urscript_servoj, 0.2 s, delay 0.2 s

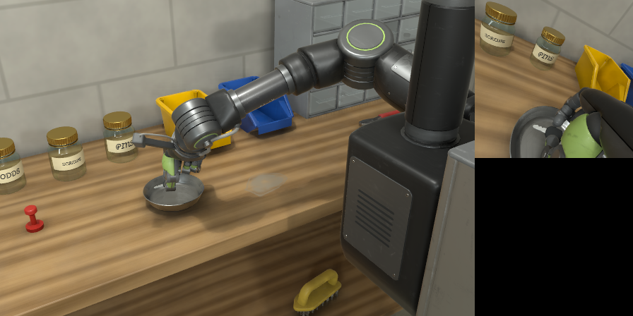R joints 111 -2 69 86 73 72 -59, 499 177 39, 9 23 -97, 92 -38 -1, 8, tips 18 33 98, 21 63 97, 6 51 63, -12 47 57, -25 45 52. Torso joints 710. Camera -329 476 575, 77 -42 -49, -49 -87 -2
servoj([1.9455, -0.0410, 1.2036, 1.5061, 1.2755, 1.2626, -1.0278])
rq_move(230)
set_thumb([0.018, 0.033, 0.098])
set_index([0.021, 0.063, 0.097])
set_middle([0.006, 0.051, 0.063])
set_ring([-0.012, 0.047, 0.057])
set_little([-0.025, 0.045, 0.052])
set_torso([0.710])

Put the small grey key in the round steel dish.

servoj([1.9164, -0.0616, 1.1765, 1.4950, 1.2487, 1.2422, -0.9988])
rq_move(255)
set_thumb([0.020, 0.038, 0.095])
set_index([0.022, 0.059, 0.096])
